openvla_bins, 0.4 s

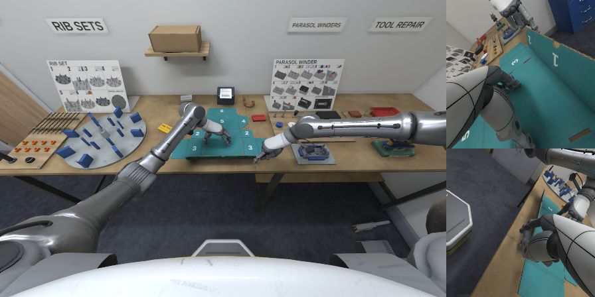R 213 52 704, 3 62 79, -100 2 2, 0, tips 27 85 102, 30 117 132, 6 44 71, -10 41 63. L -35 -29 802, 3 61 79, -100 3 2, 104, tips 9 11 132, 25 -112 135, 6 -114 135, -11 -113 131. Base. Head 0 52. Camera 622, 0 -62 -78

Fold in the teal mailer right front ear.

129 129 129 128 128 128 0 128 128 128 128 128 128 128 128 128 128 128 128 128 128 128 128 128 128 228 128 128 128 128 128 128 128 130 128 128 128 128 128 128 128 128 128
